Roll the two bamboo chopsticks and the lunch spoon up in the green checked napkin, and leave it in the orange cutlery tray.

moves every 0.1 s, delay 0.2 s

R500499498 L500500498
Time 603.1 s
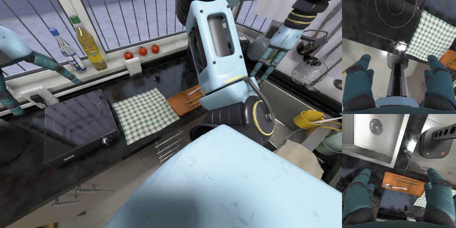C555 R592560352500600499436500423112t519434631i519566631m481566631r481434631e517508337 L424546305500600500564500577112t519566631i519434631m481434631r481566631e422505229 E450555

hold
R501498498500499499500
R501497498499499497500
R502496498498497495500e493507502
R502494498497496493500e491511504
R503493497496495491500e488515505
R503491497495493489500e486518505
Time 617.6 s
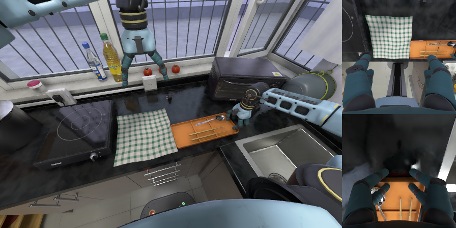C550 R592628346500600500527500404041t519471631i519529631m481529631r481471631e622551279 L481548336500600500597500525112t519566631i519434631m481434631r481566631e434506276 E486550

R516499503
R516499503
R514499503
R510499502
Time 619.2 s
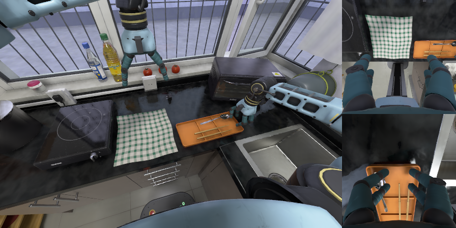C550 R589618344501600500527500404040t519472631i519528631m481528631r481472631e623549276 L481548336500600500597500525112t519566631i519434631m481434631r481566631e434506276 E486550

R446497476499499501500
R446501476
R450505478
R457509481
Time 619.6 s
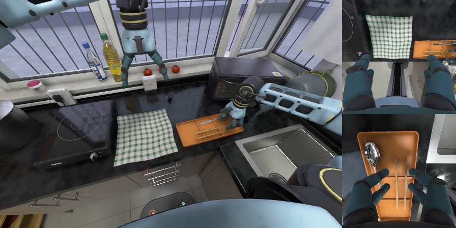C550 R572616336501600500527500404040t519472631i519528631m481528631r481472631e621550279 L481548336500600500597500525112t519566631i519434631m481434631r481566631e434506276 E486550

R467512485
R478513490
R487510494
hold
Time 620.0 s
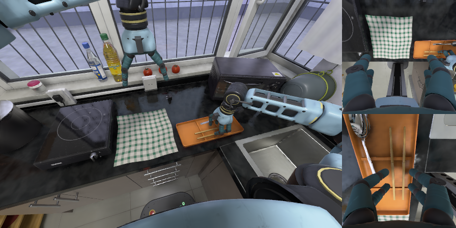C550 R560620331500600500528500404040t519472631i519528631m481528631r481472631e619553284 L481548336500600500597500525112t519566631i519434631m481434631r481566631e435506276 E486550

hold
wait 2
R499500499t500499500
R499503499e500496502
R499505498501500500500e500497501
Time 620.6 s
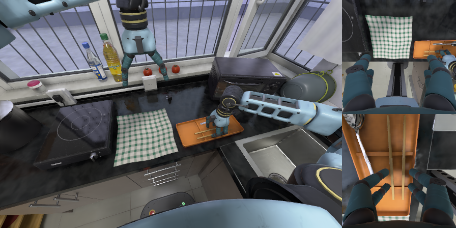C550 R558622331500600500528500404040t519472631i519528631m481528631r481472631e618554285 L481548336500600500597500524112t519566631i519434631m481434631r481566631e435506276 E486550

R499506499
R499506498
R498506499
R498506500
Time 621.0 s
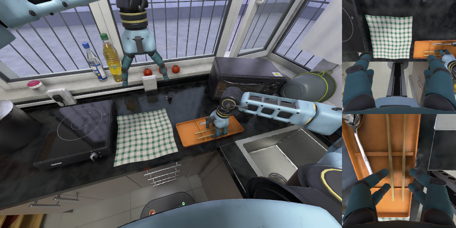C550 R558623331500600500528500404040t519471631i519528631m481528631r481472631e618553286 L481548336500600500597500525112t519566631i519434631m481434631r481566631e435506276 E486550

R498506501
R499506502
R499505502
R498505503
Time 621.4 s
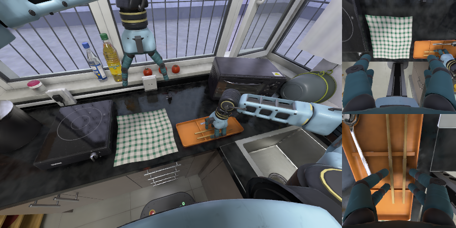C550 R558626331500600500528500404040t519471631i519528631m481528631r481472631e617554286 L481548336500600500597500525112t519566631i519434631m481434631r481566631e435506276 E486550

R498505503t500503500i500498500m500498500r500502500
R498504503t500503499i500494499m500494499r500506499
R498504502t500502500i500498500m500498500r500502500
R499504501t500504500i500494499m500494499r500506499
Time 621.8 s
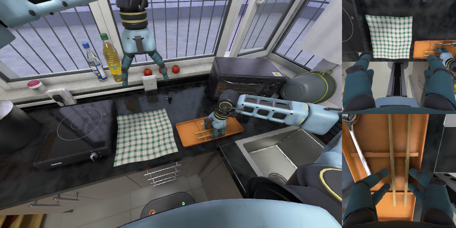C550 R557628332500600500528500404039t519473631i519528631m481528631r481472631e616555288 L481548336500600500597500524112t519566631i519434631m481434631r481566631e435506276 E486550

R500504500t500500501i500501500m500501500r500499500
R500503499
R499499499
Rt500498500i500503501m500503501
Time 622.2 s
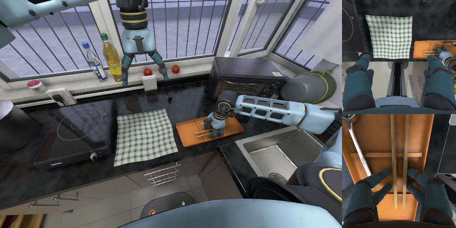C550 R557629333500600500528500404032t519476631i519524630m481524631r481476631e616555288 L481548336500600500597500525112t519566631i519434631m481434631r481566631e435506277 E486550

hold
R500499499i500502501
hold
hold
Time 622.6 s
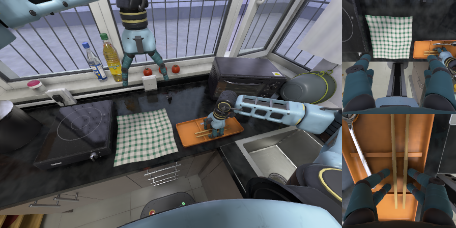C550 R557629333500600500528500404035t519474631i519526631m481526631r481474631e616555288 L481548336500600500597500525112t519566631i519434631m481434631r481566631e435506276 E486550

Rt500510500i500491500m500491500r500509500
Rt500512500i500488500m500488500r500511500
Rt500512500i500487500m500487500r500511500
Rt500502499i500496499m500496499r500502499
